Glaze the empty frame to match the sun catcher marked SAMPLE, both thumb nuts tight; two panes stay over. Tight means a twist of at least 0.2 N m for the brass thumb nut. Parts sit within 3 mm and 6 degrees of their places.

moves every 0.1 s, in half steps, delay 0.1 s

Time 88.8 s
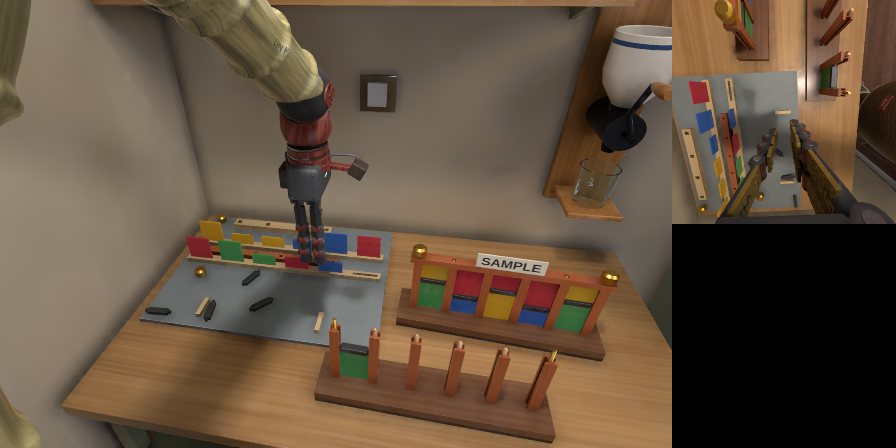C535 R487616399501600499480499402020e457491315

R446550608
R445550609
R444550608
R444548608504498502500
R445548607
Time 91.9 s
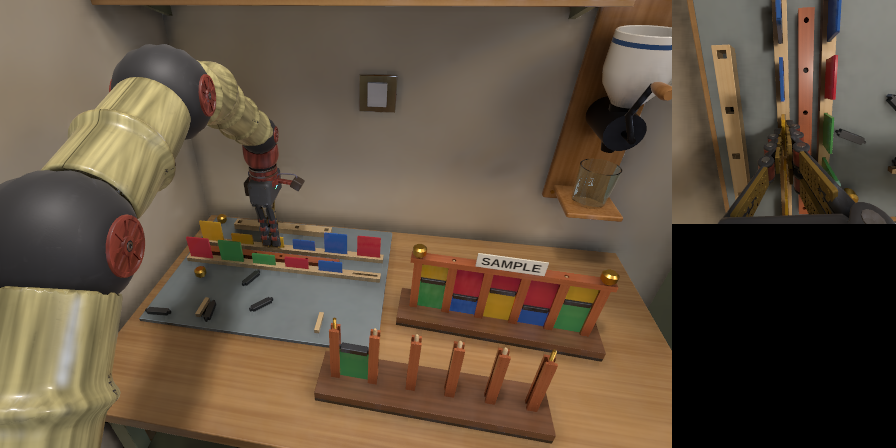C535 R457655460500600501482501402004e449536366

R504414488
R516408464
R532418434
R547438406498502501500
R554454392
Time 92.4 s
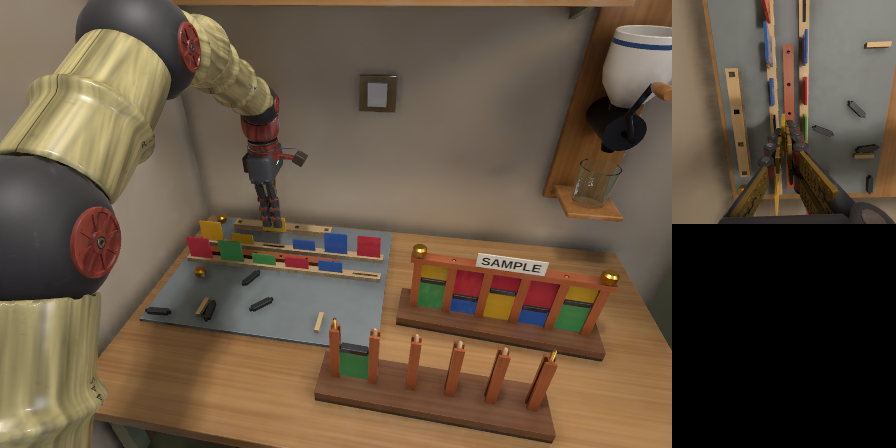C535 R462635450500600502482502402004e450521356

R556466385
R555468386
R553470384
R555470383
R558468384497502500500
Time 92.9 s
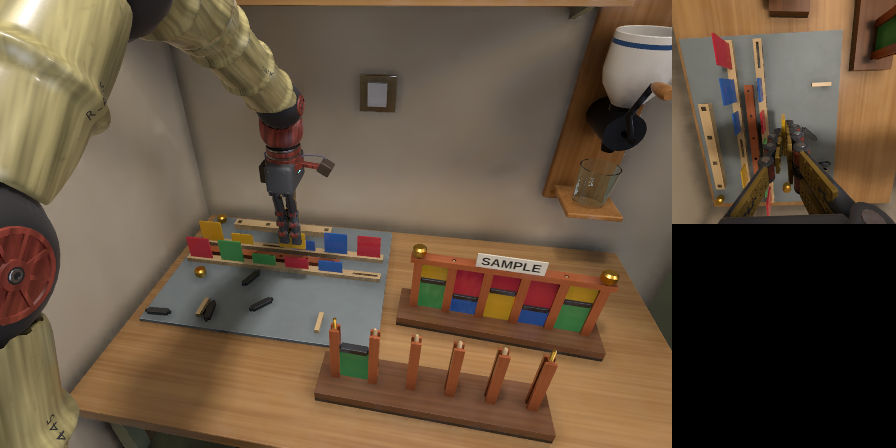C535 R476627421500600502481501402004e456503335

R556468385
R556470385
R556470385
R556470385
R556468385
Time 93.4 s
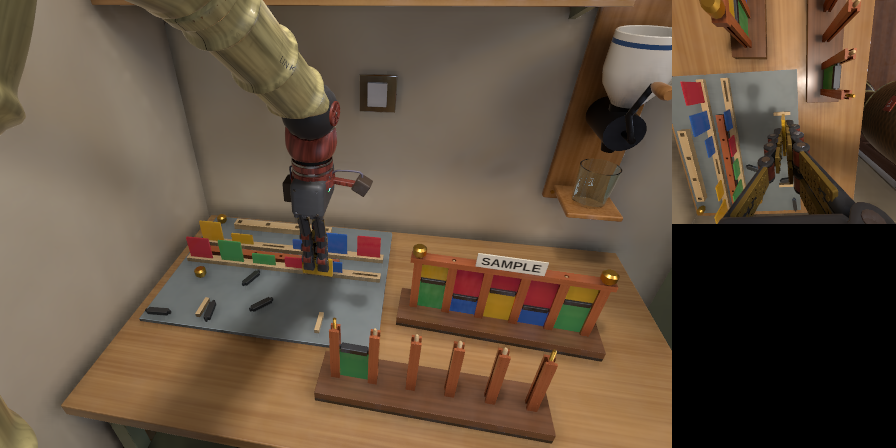C535 R491619391499600502480501402004e458491312

R556470388
R551472396
R543478411
R534486430498502497500
R520502459
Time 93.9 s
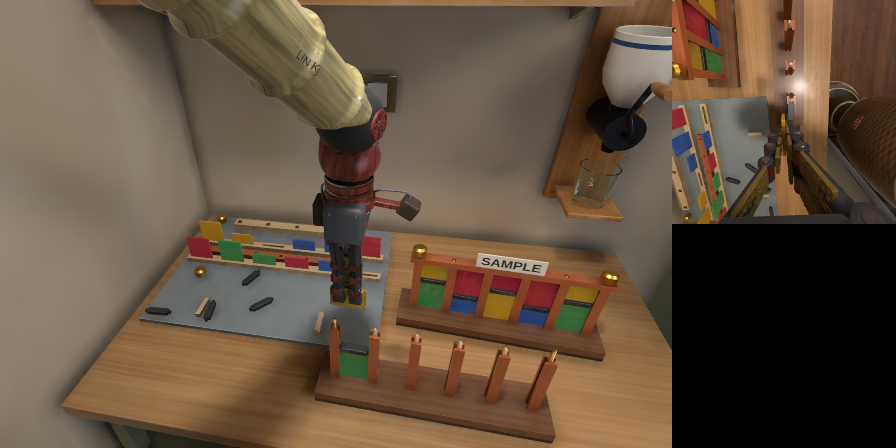C535 R504613365500600501480501402004e457484293

R507514485497500500500
R500512497
hold
hold
hold
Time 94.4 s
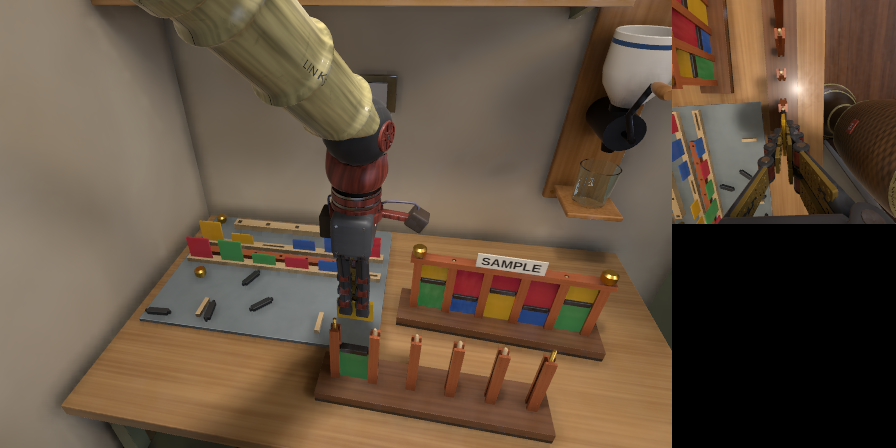C535 R505615362500600500479500402004e457484292

R500496497
R502498499
R502506499
R500514497
R500520497
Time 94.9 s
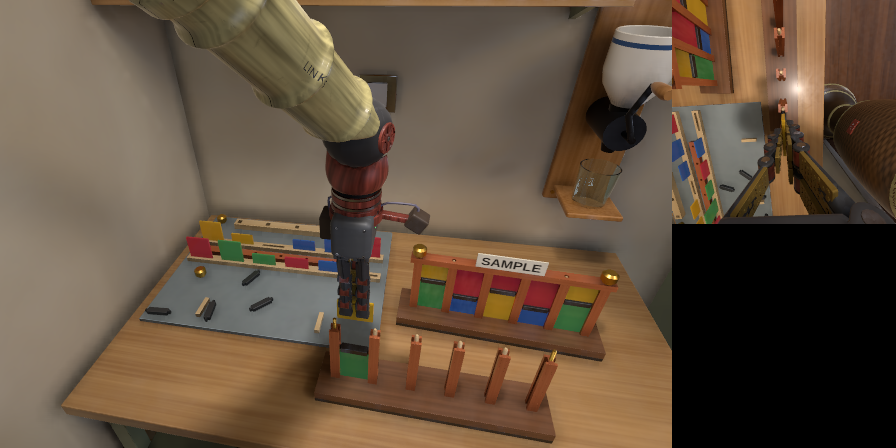C535 R505616362500600500479500402004e457484292

R500522497
R499522496
R499524496
R500530497
R500536497
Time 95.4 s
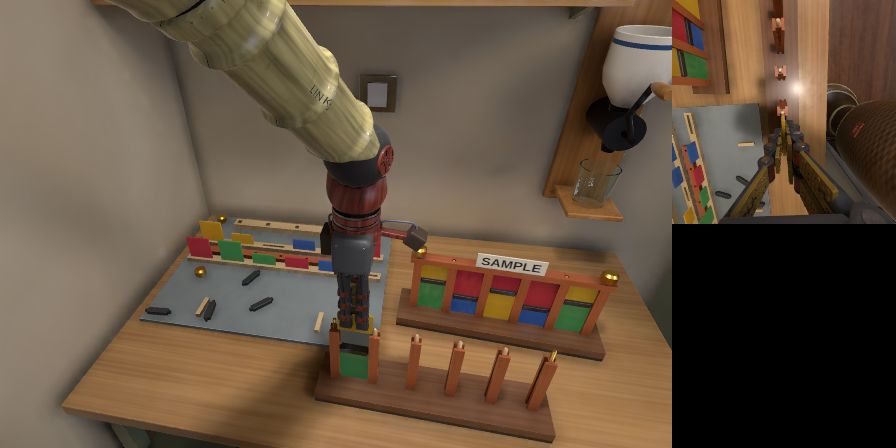C535 R505623362500600500479500402004e459486295

R499538496
R499534496
R499524496
R499514496
R499506496
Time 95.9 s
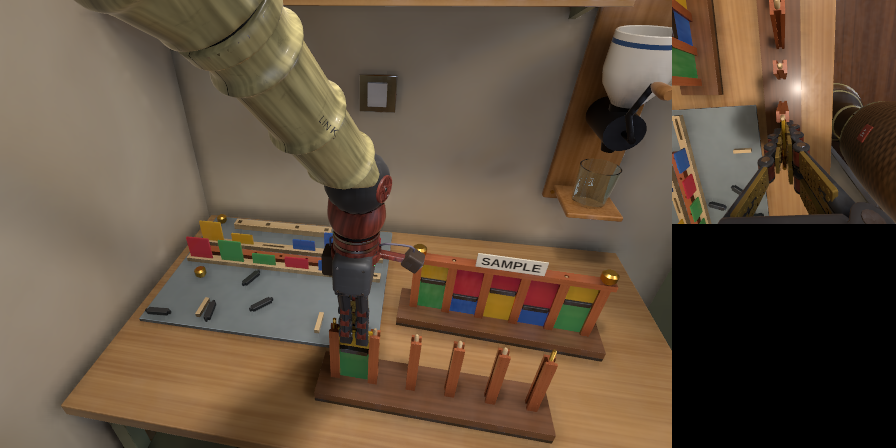C535 R505632362500600500479500402004e463489300

hold
hold
hold
R499498496500500500510
hold
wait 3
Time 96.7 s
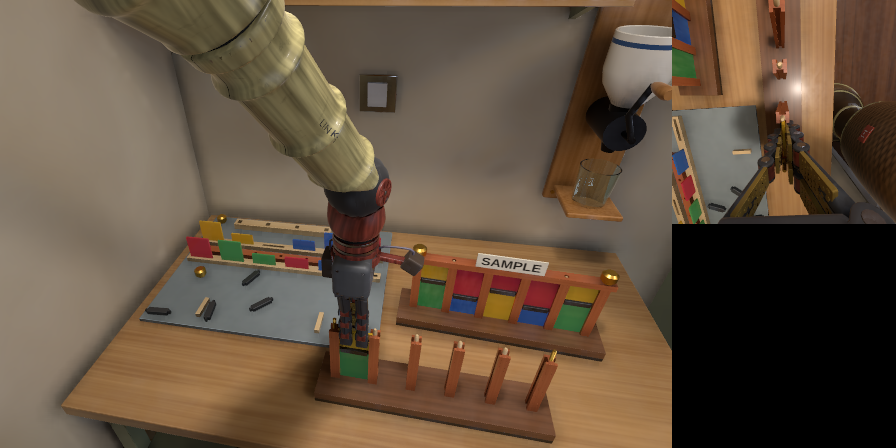C535 R505633362500600500479500402005e463489300

hold
hold
hold
R500484497
R500466497
R500438497
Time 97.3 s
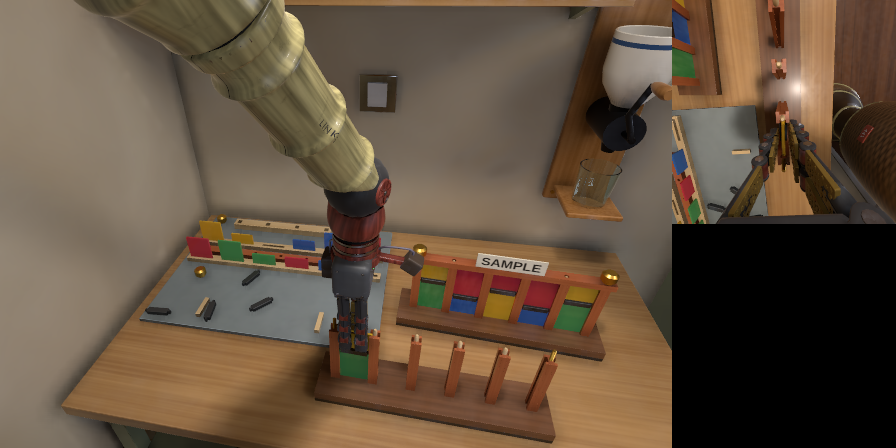C535 R505632362500600500479500402016e463489300

R500418503500500500504
R496416525
R492434555
R488478587
R484522609
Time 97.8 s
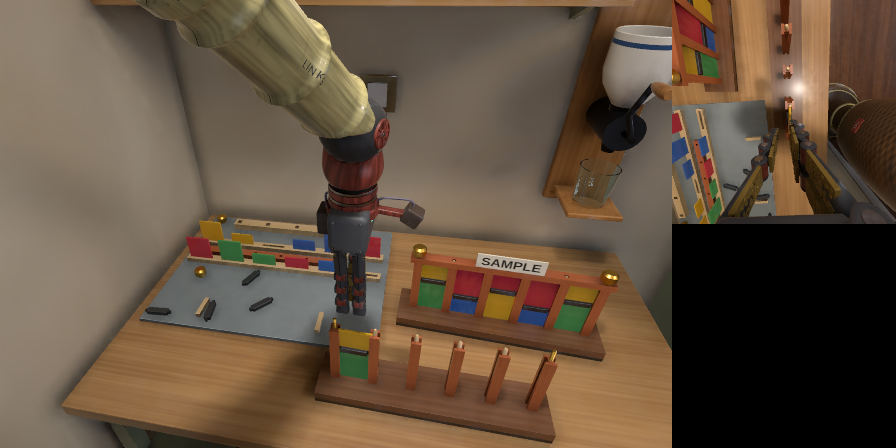C535 R504614367501600500479501402019e458485295

R483548615
R483554612503498500500
R481554609
R480554607
R481556609
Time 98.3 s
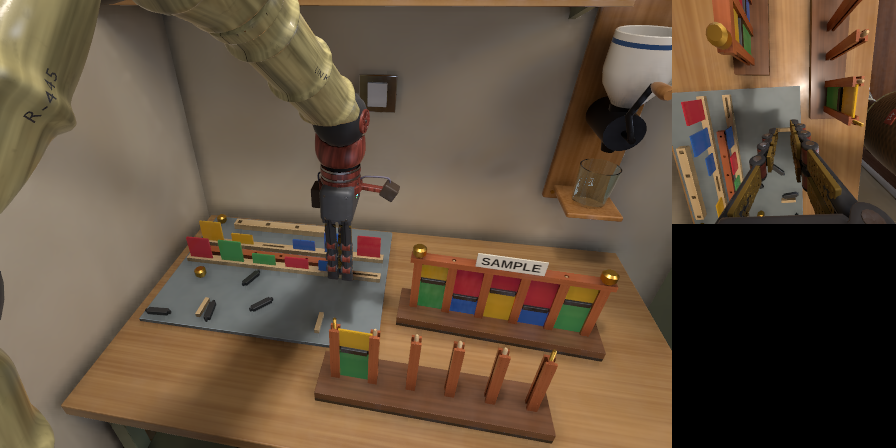C535 R500625397500600499480499402020e464495319

R484558609
R484556606503498500500
R484552599
R484544582
R489536561
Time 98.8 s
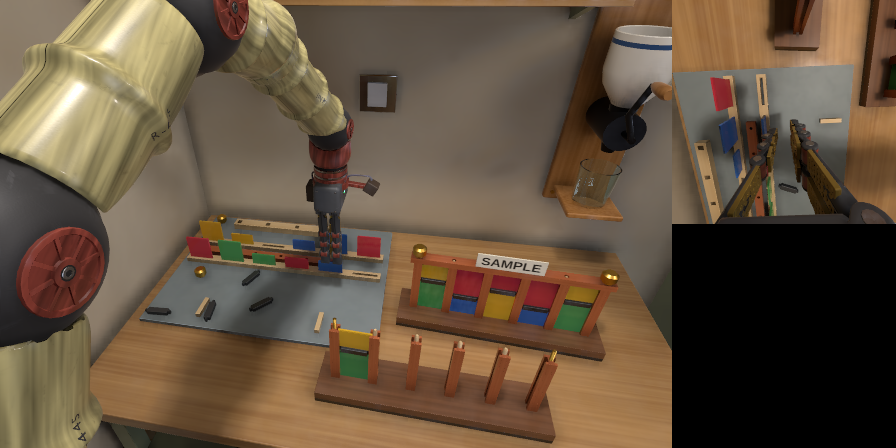C535 R495640426500600499481499402020e467512343

R494528533
R499522508
R500512497
hold
hold
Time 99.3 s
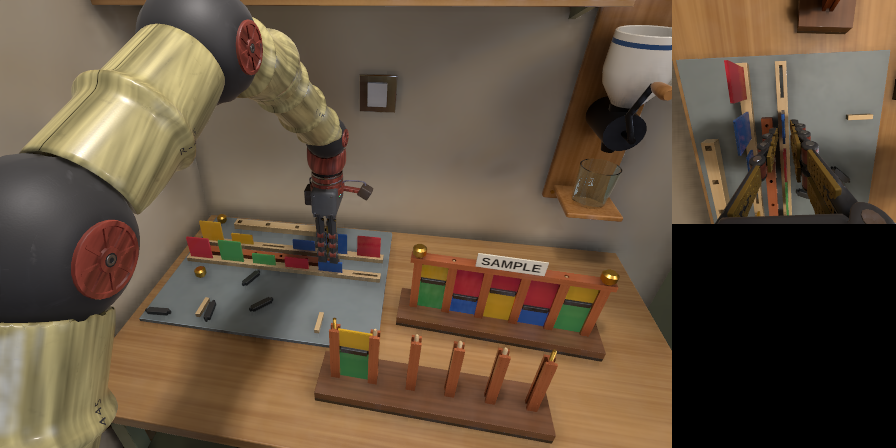C535 R494647435500600500481500402020e467520350

R500504497
R500514497
R500528497
R500536497502500499480
R500530497
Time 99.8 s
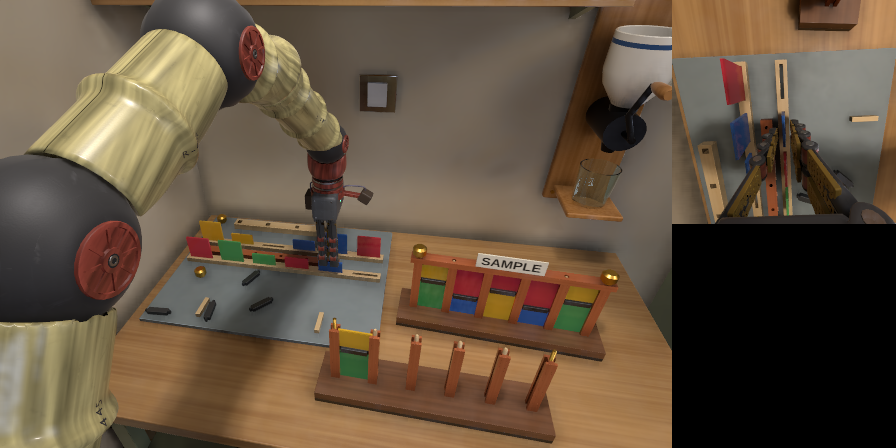C535 R494651435500600500481500402020e467522351

R500518497
R500506497
hold
hold
hold
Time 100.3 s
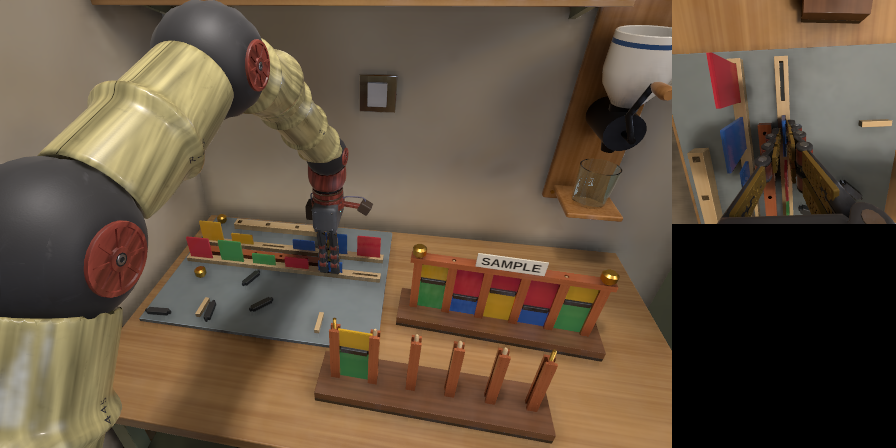C535 R494656435500600501481501402006e468524353

hold
hold
R499482498
R499462496
R505432482
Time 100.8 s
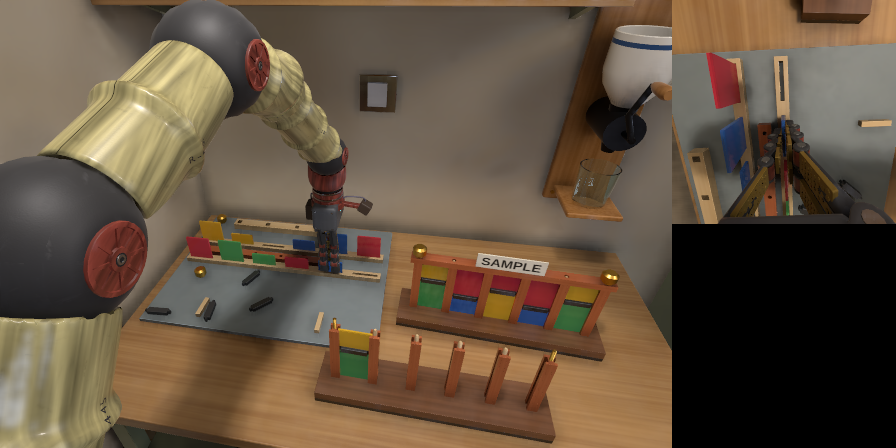C535 R494656435500600501481501402004e468524353

R512414462
R526418428
R537434396
R543446377
R544448374
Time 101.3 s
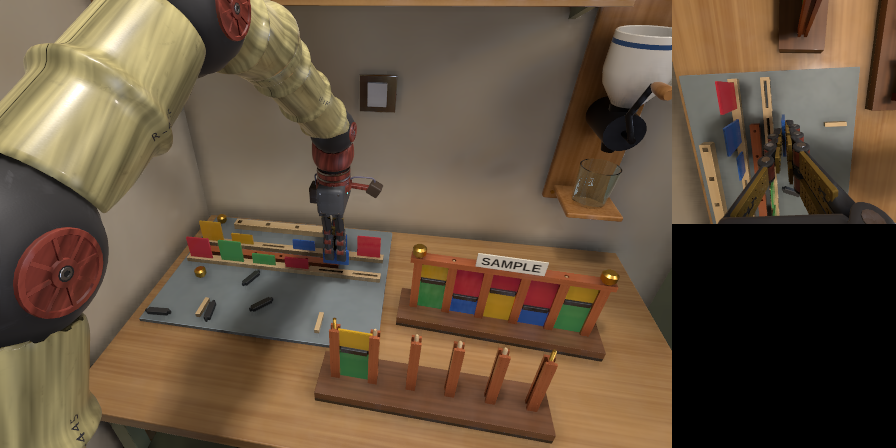C535 R499638421501600502481502402004e468509338

R544452374496502501500
R545452376
R545452376
R544452374
R544452374
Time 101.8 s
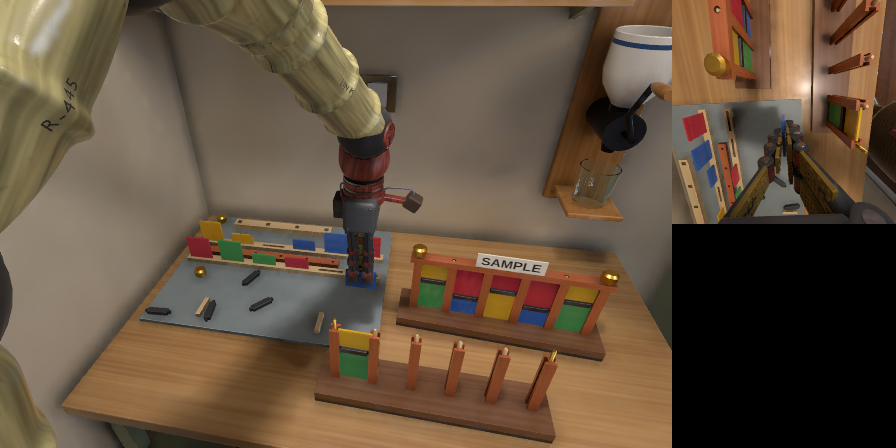C535 R511626389500600502480502402004e468494314

R543454380497502500500
R538460398
R530470418
R517492451
R506512481
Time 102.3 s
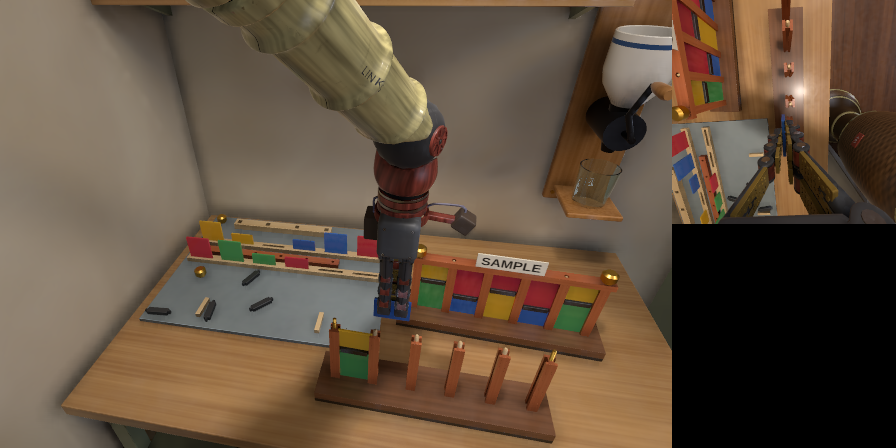C535 R521615361500600502479502402004e464486295

R502514496
hold
hold
hold
hold
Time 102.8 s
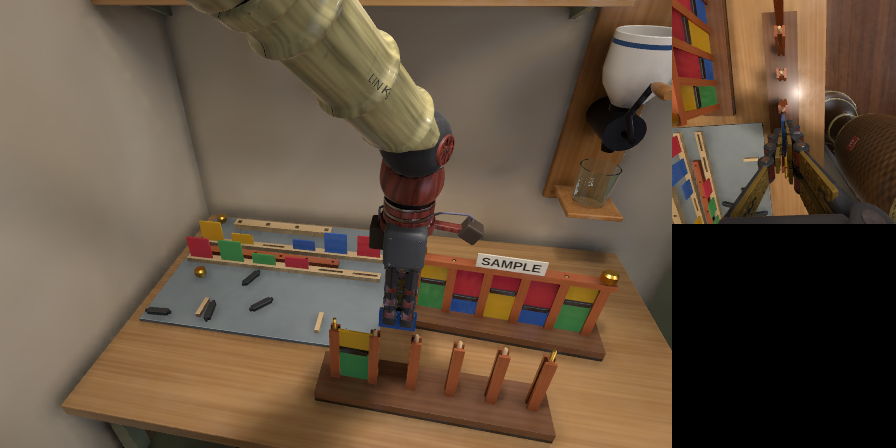C535 R522617359500600500479500402004e464486295

R500506497
R500514497
R500520497
R500522497
R499528496
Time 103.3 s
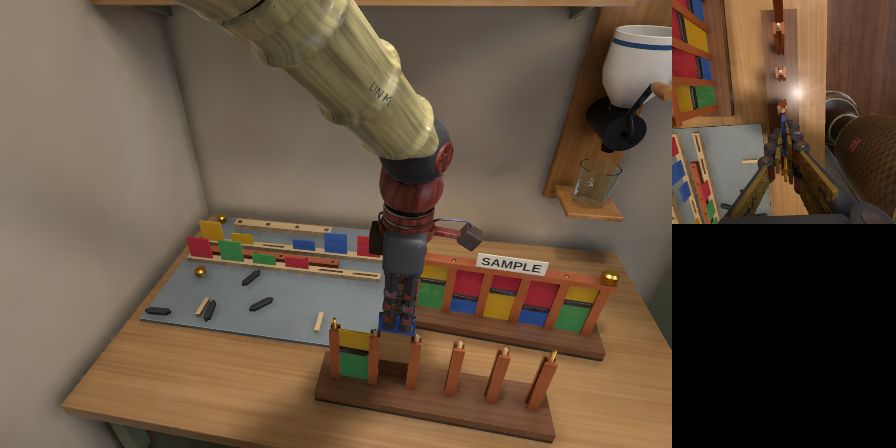C535 R522620358500600500479500402004e466487296

R500534497
R499546498
R499558498
R500562497
R500562497
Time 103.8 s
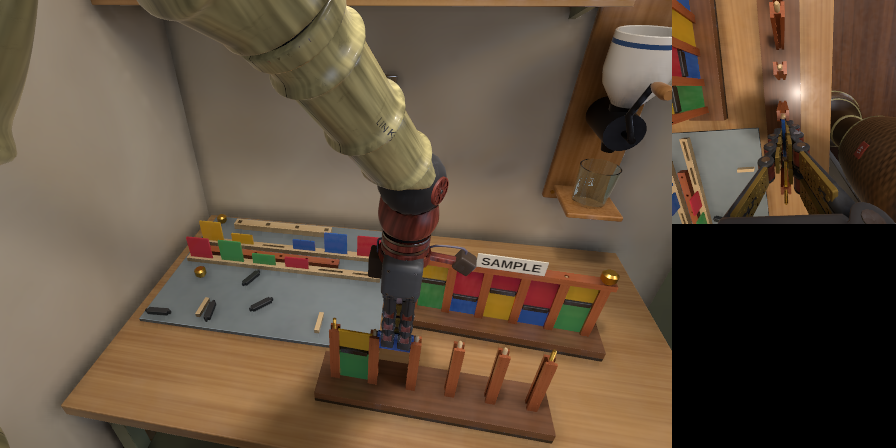C535 R522632359500600500479500402004e470491301

R500560497
R499560496
R500548497
R498538497
R499524498
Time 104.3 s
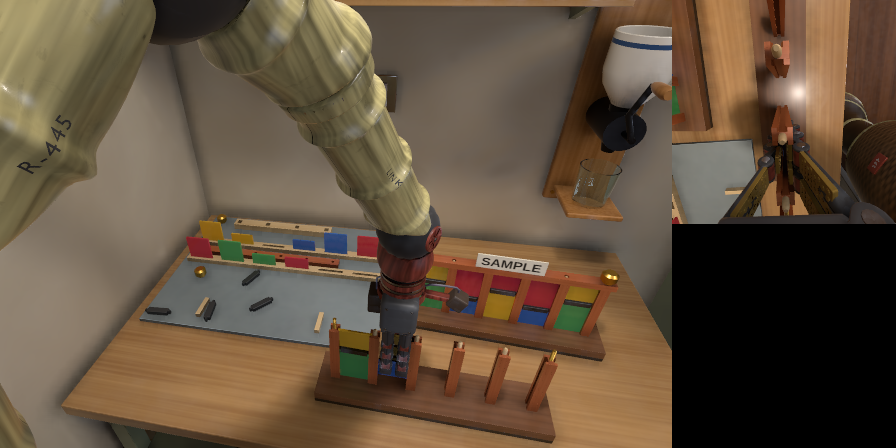C535 R522649358500600500479500402004e477498309

R500514497
R500504497
hold
hold
R500498497500500500510
hold
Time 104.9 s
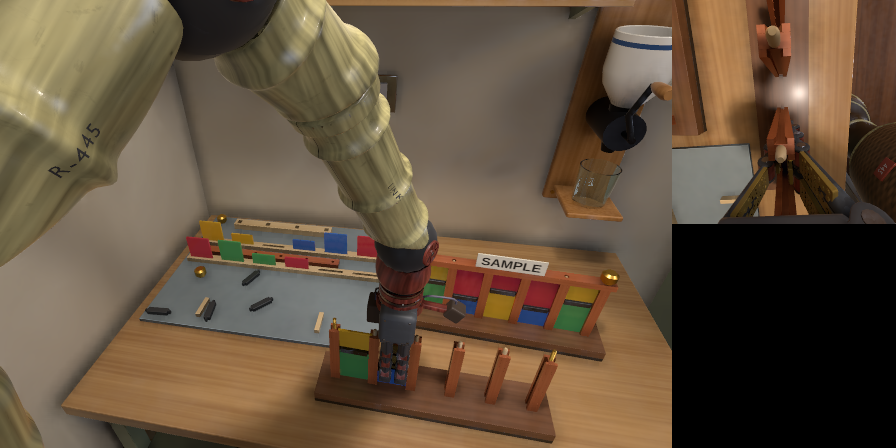C535 R522653358500600500479500402004e479500311

hold
hold
hold
hold
hold
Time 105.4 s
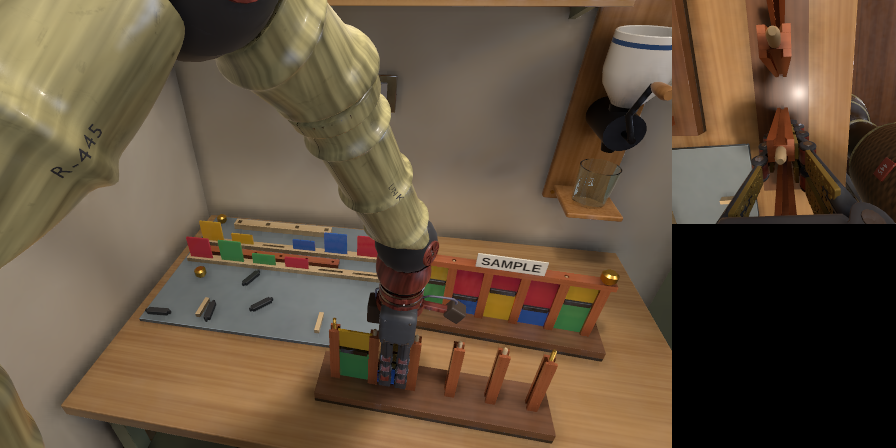C535 R522653358500600500479500402016e479500311

hold
R499482498
R499464498
R499436498
R499412496
R500392497
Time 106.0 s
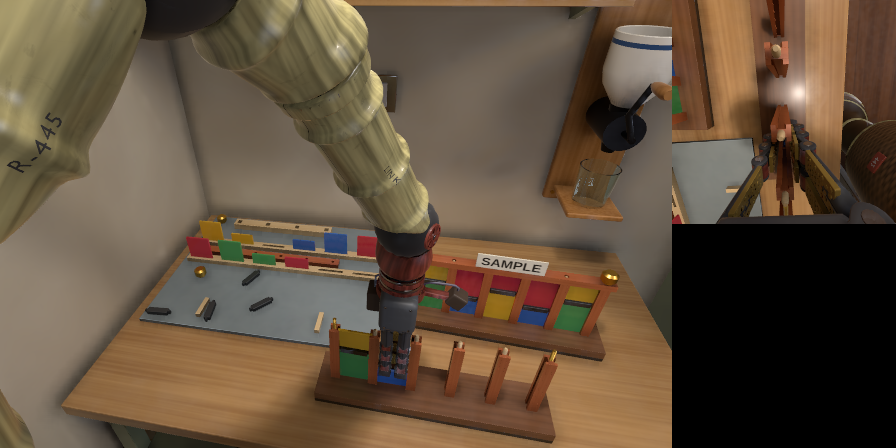C535 R522644359501600500479501402016e476497308

R500386497
R502384499
R502382499
R498382501
R492384503500498500510
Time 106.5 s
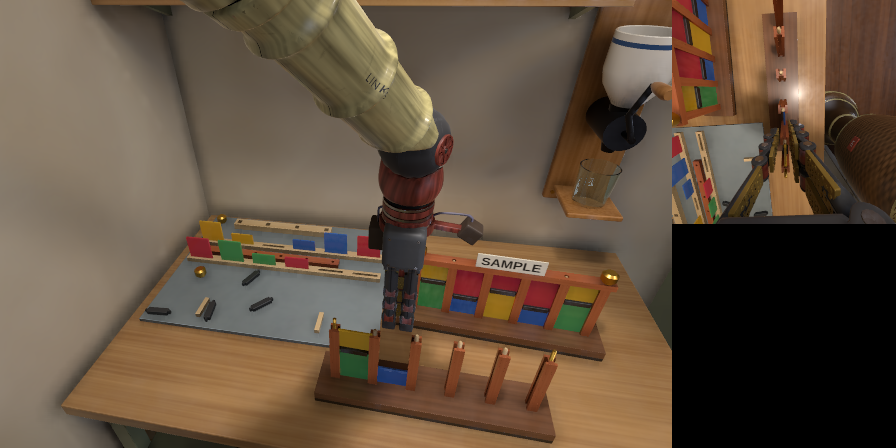C535 R522614358501600501479501402016e464486295

R475394517498496501500
R455410534500490503500
R430452554500476503500
R411498568498462501500
R404536575498458501500
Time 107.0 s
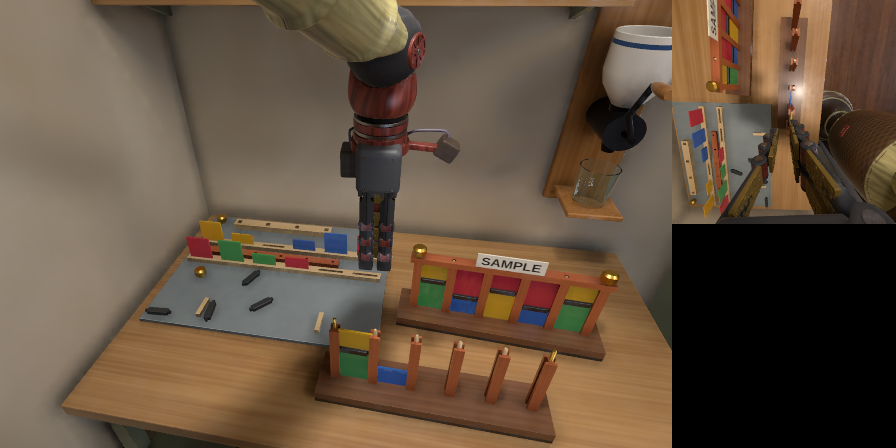C535 R510594367501600501491501400020e455481288

R405554574501462502500
R409560569501466502500
R409560566501466502500
R408562567502466503500
R409562569504466502500
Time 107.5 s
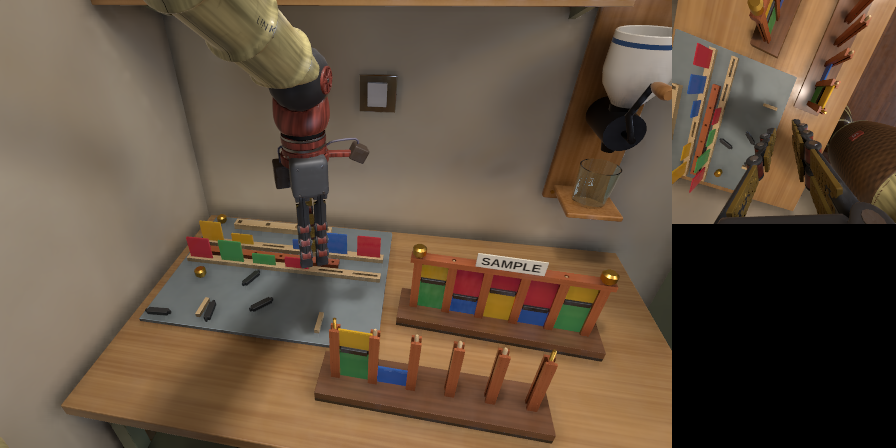C535 R486608387501600499525499403026e454485301

R409562569503466500500
R411566568501466502500
R415574564502464503500
R427582556504466502500
R444594539503478500500
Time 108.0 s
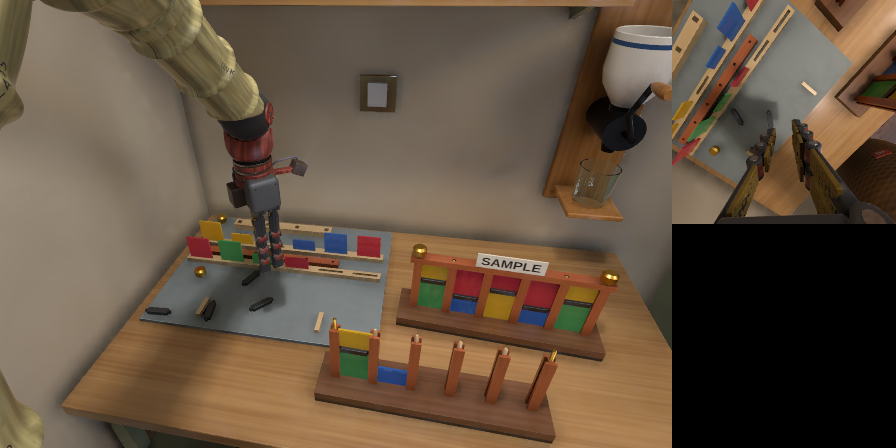C535 R463627405501600499553499415026e450493320

R464602522
R484594509
R496578501
R500554497
R500532497
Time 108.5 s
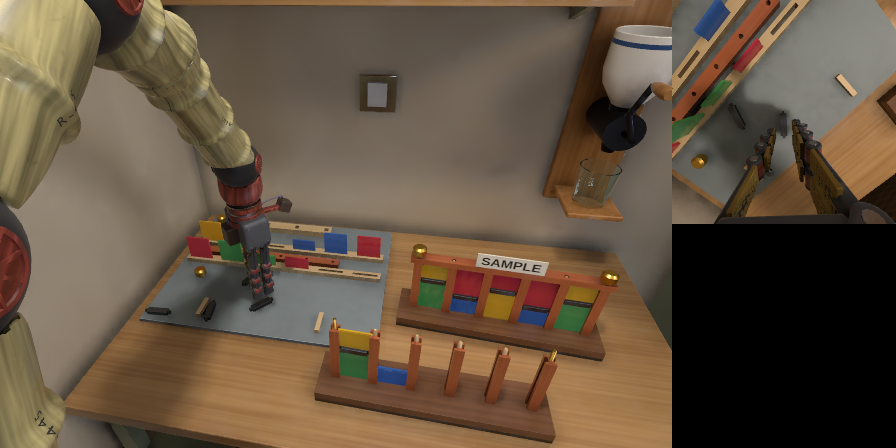C535 R456650410501600500559499419026e448505336

R500512497
hold
hold
R498504497
R498514497501500502500
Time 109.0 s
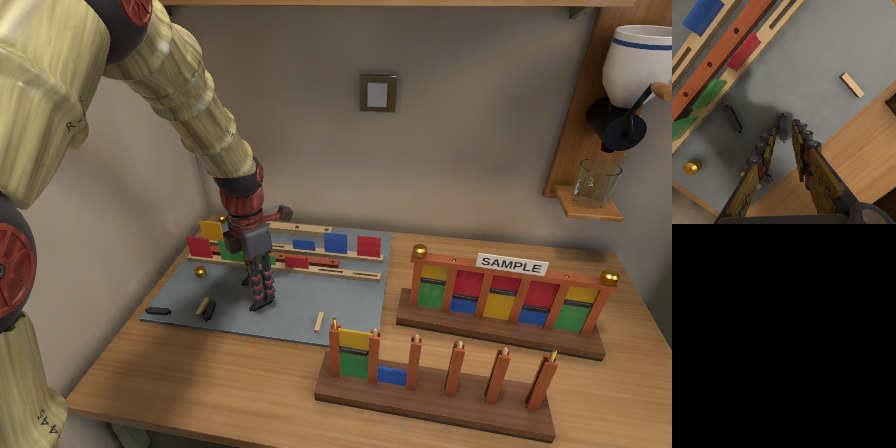C535 R456654410501600500559500419026e449508338

R499522498
R499524498503500500481
R499522496
R499516496
R500506497
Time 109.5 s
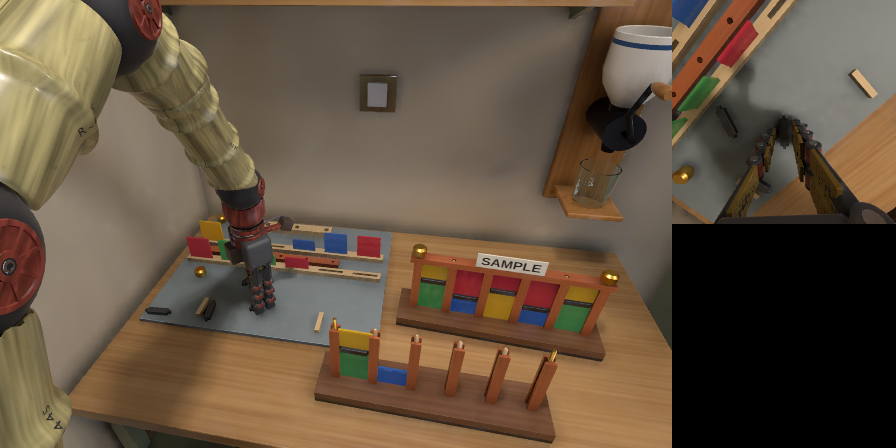C535 R456660410500600501559501419026e449511340

R500500497
hold
hold
hold
hold
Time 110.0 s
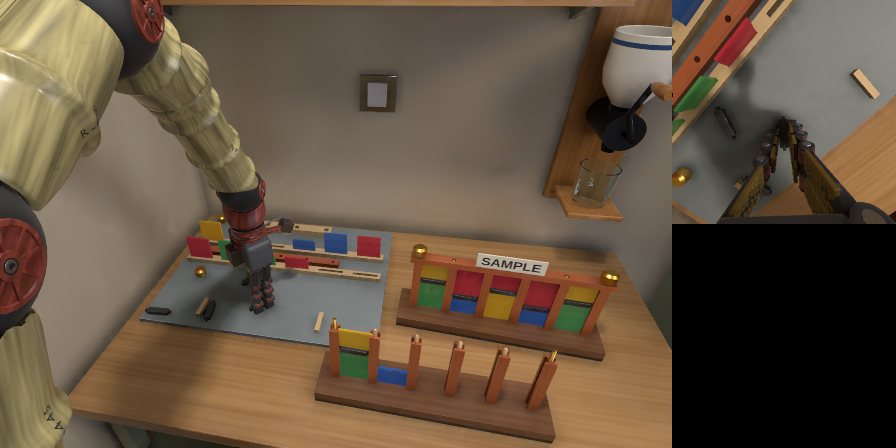C535 R456661410500600501559501419014e449511341

R500486497
R500468497
R499436498
R503414493
R517400483
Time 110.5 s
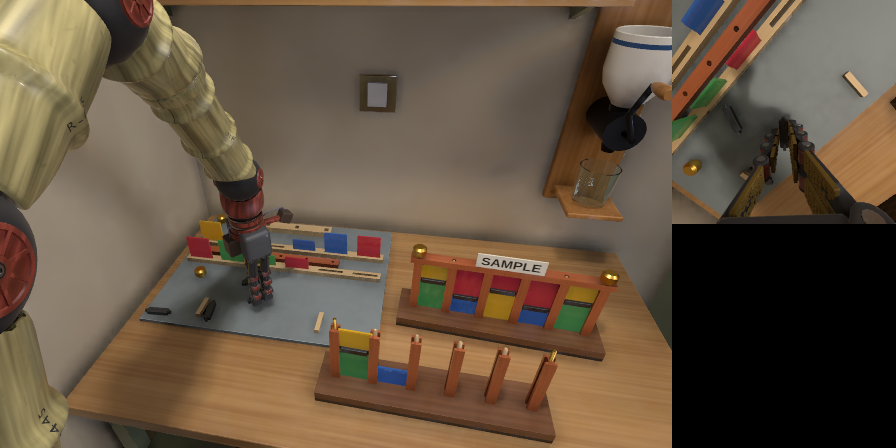C535 R456652410500600502559502419013e449508337

R536402468498504501500
R559416451498520501500
R578432438497536500500
R592446429497540500500
R596454425497538500500
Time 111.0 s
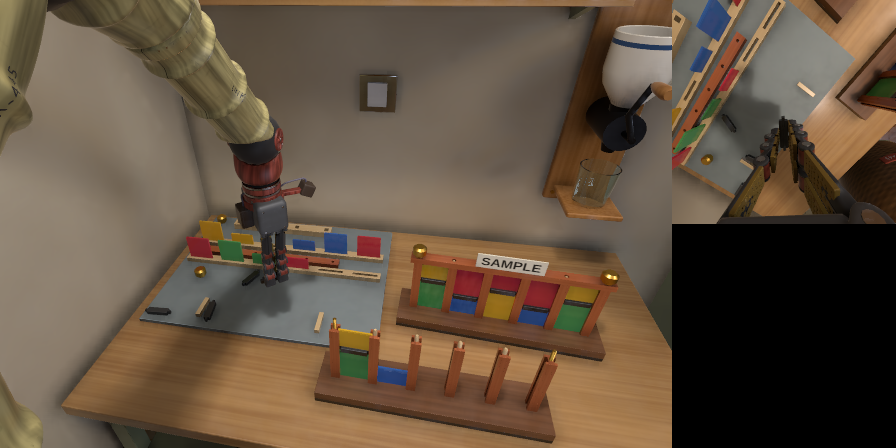C535 R470631399500600502544502410013e452495320

R597460422497536500500
R596460421499536498500
R596460421499536498500
R597460422496536498500
R597460422496536498500
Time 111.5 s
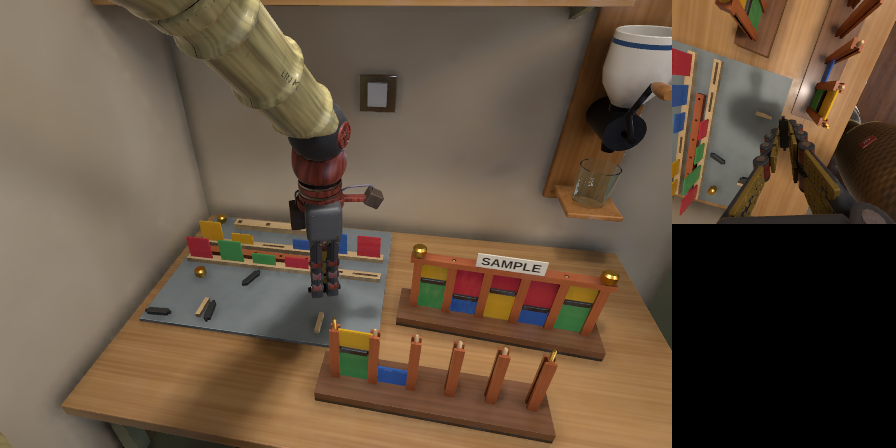C535 R495621379499600502512502401013e458488304

R597460422497536500500
R595464423499536498500
R587476429499536498500
R560510450498524497500
R532538473
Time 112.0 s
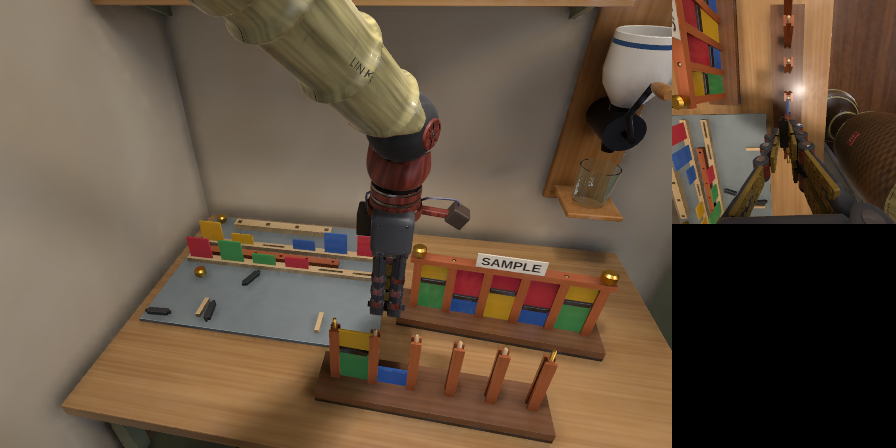C535 R519613360499600502480502402013e462485294

R510544490
R502530496
R499510498500500500500
R499500496
hold
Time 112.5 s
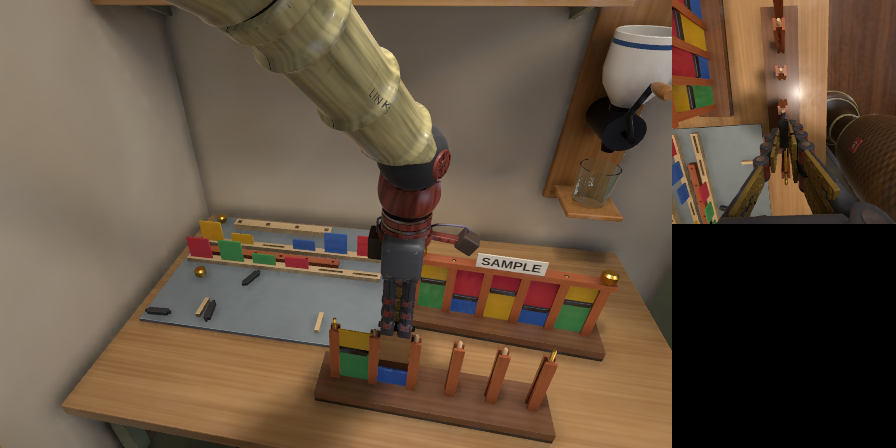C535 R521622359500600500479500402013e466487297

hold
R502504499499500498500
R500510497499500496500
R499516498
R498520497
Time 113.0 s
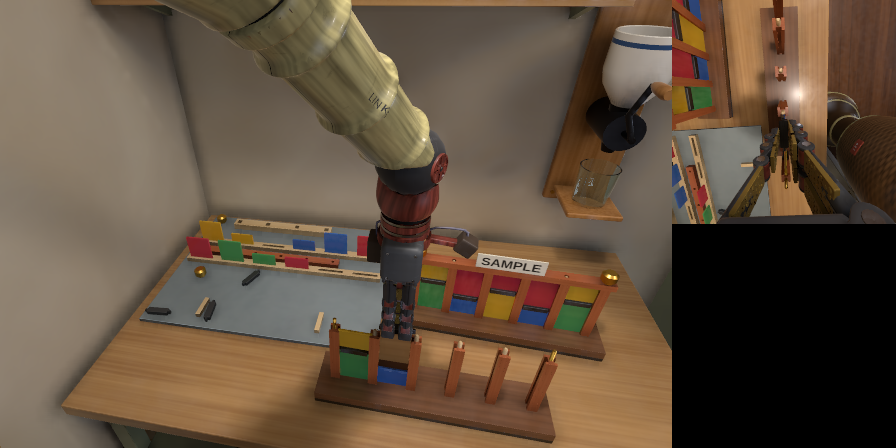C535 R521624359502600500479500402013e466488297

R499524496
R500528497
R500538497
R500550497
R500556497
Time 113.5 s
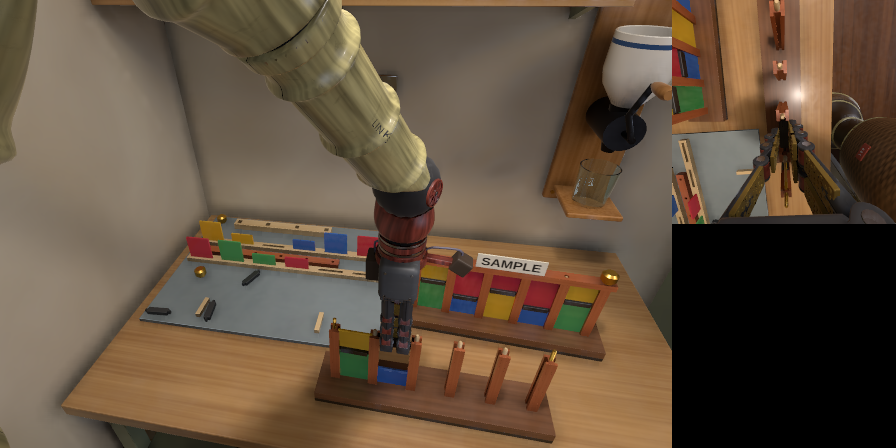C535 R521633358502600500479500402013e469491301

R500556497
R499544496
R498534497
R499520498
R499514496
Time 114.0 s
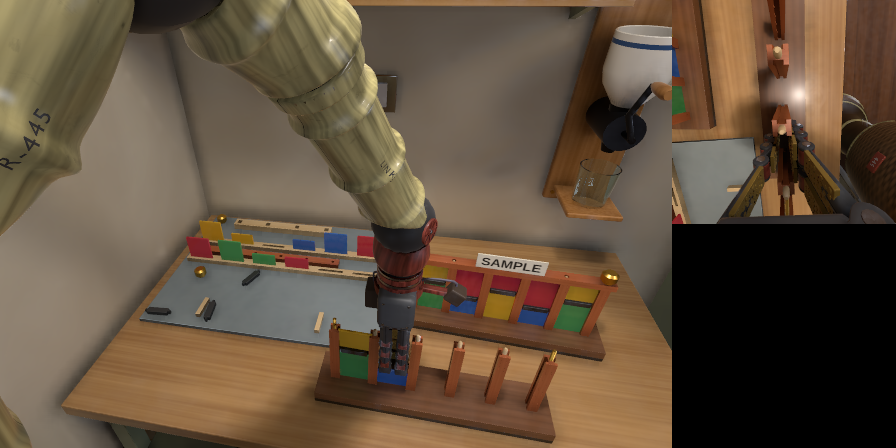C535 R521646359502600500479500402013e475496307

hold
R500500497
hold
hold
R499500498500500500512
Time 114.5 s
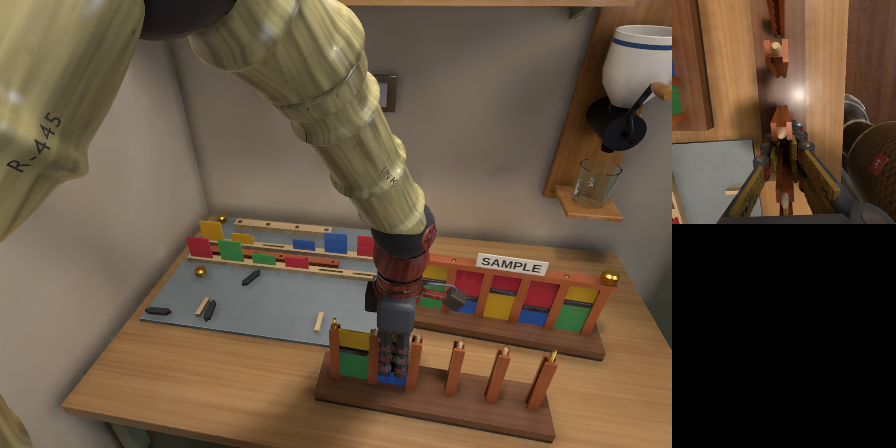C535 R521647359502600500479501402013e476497308

hold
hold
R499498496
hold
R500496497
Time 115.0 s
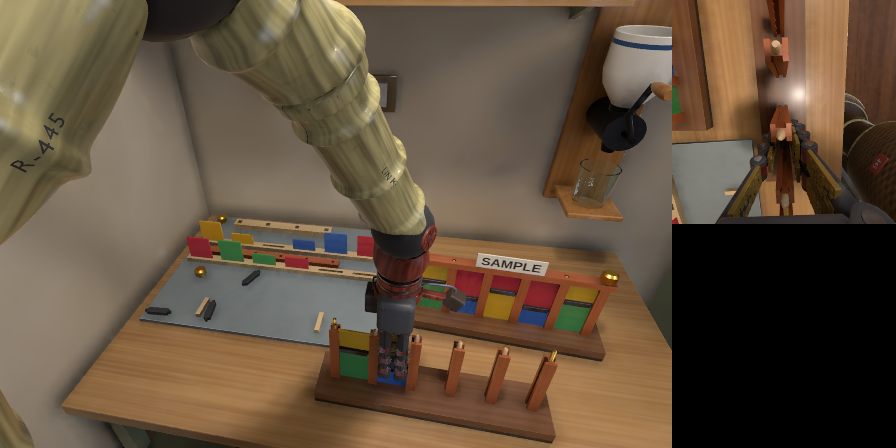C535 R521647359502600500479500402023e476497308

hold
hold
R500482497
R500464497
R499434498
R498412497
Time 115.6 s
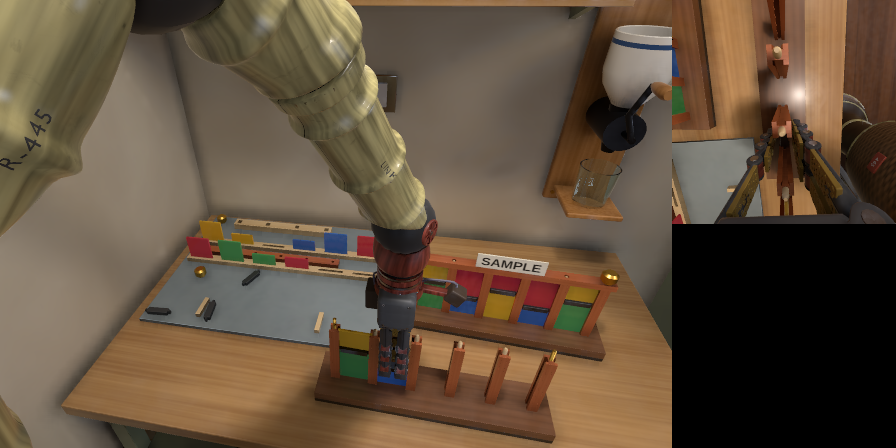C535 R522644359502600500479501402025e474496306

R502390499
R500384500
R500386517
R499396537498500501495
R498430574
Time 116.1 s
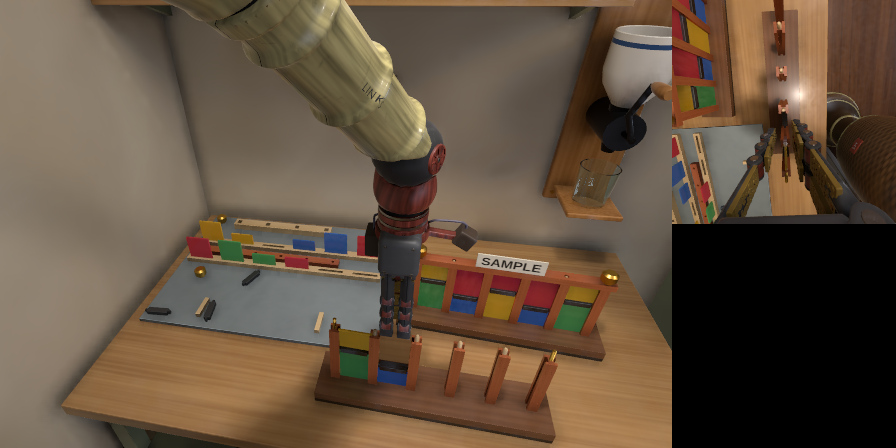C535 R521617360502600501479501402025e464486295

R497468607500498503500
R496508623
R495532626
R493546619
R492546618
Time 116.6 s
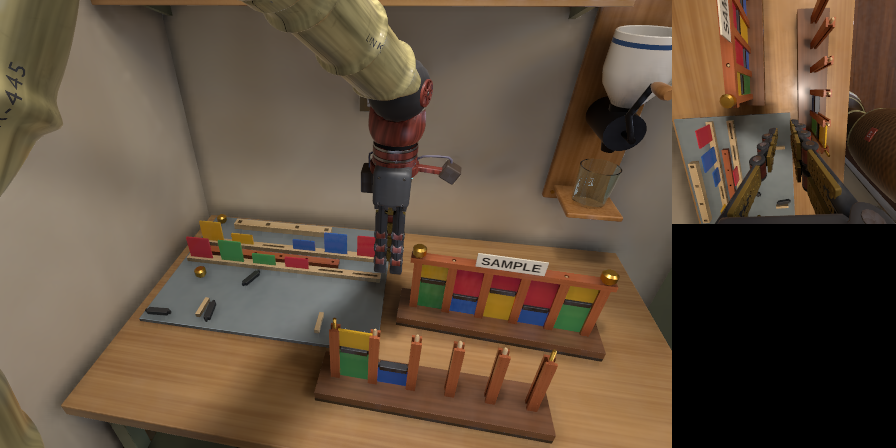C535 R520612387501600499480499402020e469491311

R493546619
R494546621506498501500
R494548621
R494548621
R494548617
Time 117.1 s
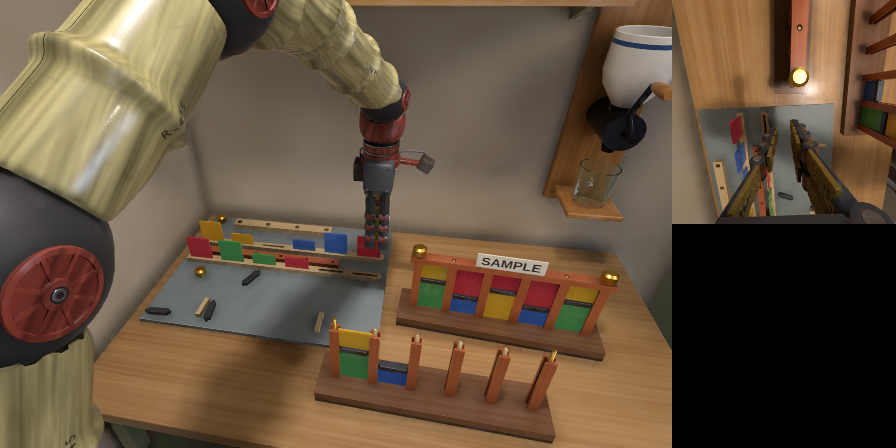C535 R519625419500600499481500402020e475507336

R495544611
R495538594
R496532571
R498526538504498499500
R500522510
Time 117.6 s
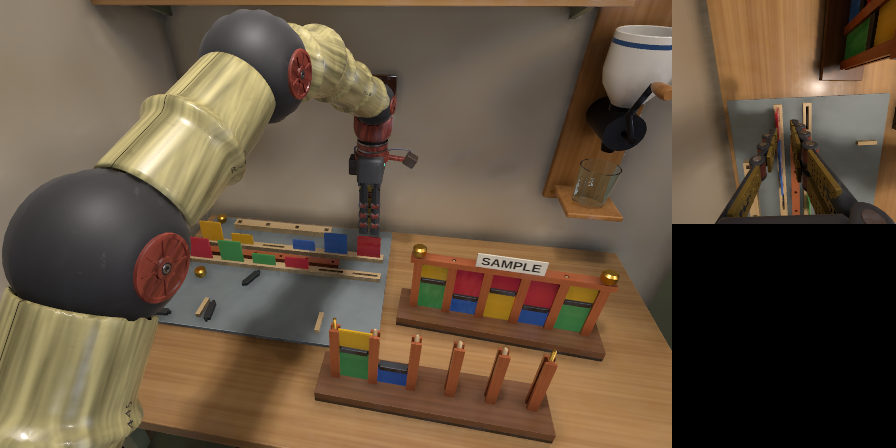C535 R517636446500600500481500402020e478528355

R502510499
hold
hold
hold
R500506497501502502500
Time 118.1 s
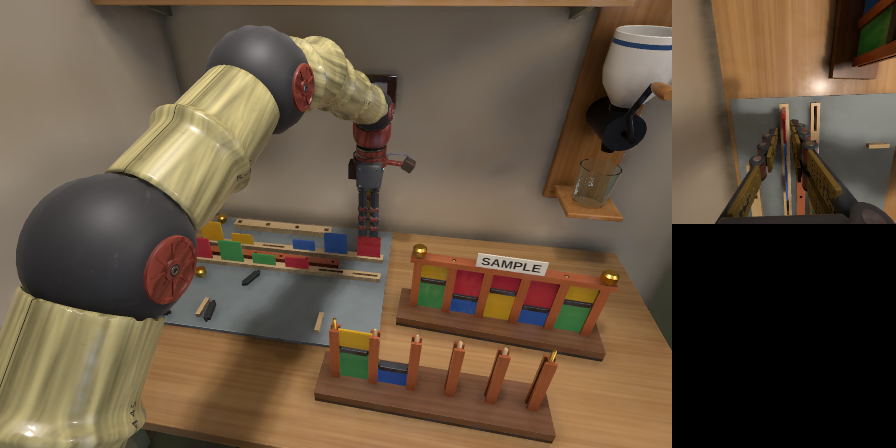C535 R517639448501600501481501402020e478531357

R502514496
R502528496
R500534497500500500480
R499532496
R500520497
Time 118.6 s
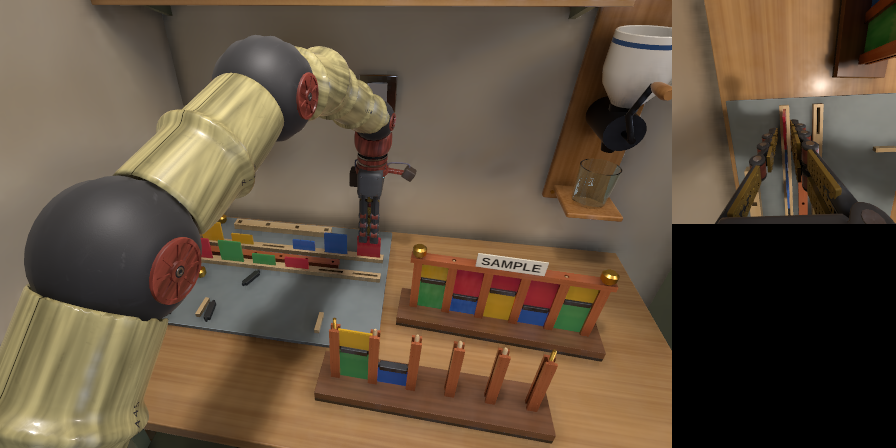C535 R518645448500600501481501402020e479534358

R499506496
hold
hold
hold
hold
